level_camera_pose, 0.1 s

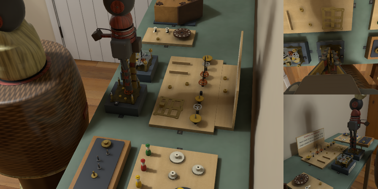R -89 676 860, 0 100 0, -25 0 -97, 2. Camera 744, -5 64 76, 100 8 0
R478669465500600500475500403002

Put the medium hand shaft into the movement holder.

R478670465500600500475500403017
